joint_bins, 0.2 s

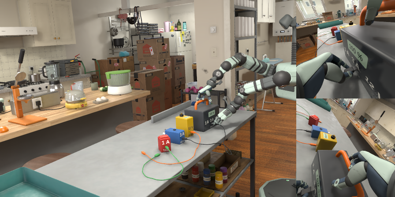R joints 117 2 51 57 53 -7 -6, 686 -71 162, 10 18 -98, 94 -34 3, 44, tips 13 1 105, 12 78 105, 5 36 62, -9 34 55. L joints 99 9 63 80 44 31 25, 637 -14 36, 31 -54 -78, -83 -55 4, 3, tips 13 -30 104, 13 -52 105, 5 -38 53, -8 -36 48. Torso joints 690. Base. Camera 1476 1534 573, -25 -95 -20, -96 27 -7

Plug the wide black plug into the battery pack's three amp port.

128 128 128 128 128 128 128 131 128 128 128 128 127 128 128 128 128 128 128 128 127 124 129 123 130 126 129 0 128 128 128 128 128 128 128 128 128 128 128 127 128 128 128 128
